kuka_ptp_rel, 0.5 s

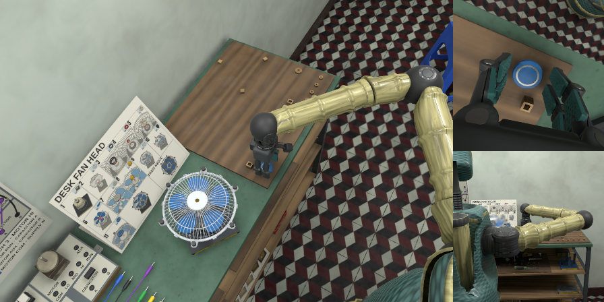R joints 94 50 87 113 -87 -90 -136, 683 -192 41, 0 -1 -100, -32 95 -1, 60. Torso joints 553. Base. Camera 246 274 1201, 43 -30 -85, -71 -70 -11

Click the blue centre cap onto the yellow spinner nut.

PTP_REL {A1 -0.90, A2 0.08, A3 0.40, A4 0.01, A5 -0.63, A6 0.05, A7 -0.04}
